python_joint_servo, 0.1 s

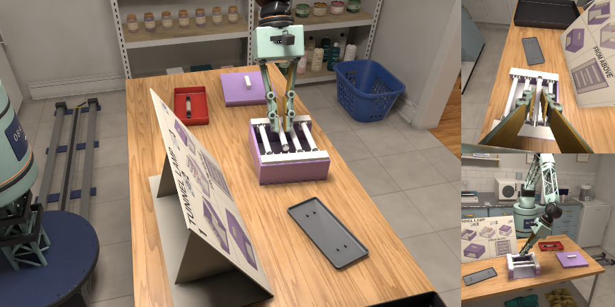R joints 8 50 88 -43 50 -60, 876 -296 122, -6 -52 -85, -99 11 0, 14. Torso joints 160. Camera 565 -1068 697, 17 75 -64, 97 -23 -1
arm.servo_j([0.137, 0.875, 1.535, -0.755, 0.876, -1.055])
arm.gripper.move(0.014)
torso.move(0.160)

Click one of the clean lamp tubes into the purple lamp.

arm.servo_j([0.137, 0.881, 1.537, -0.758, 0.870, -1.049])
arm.gripper.move(0.000)
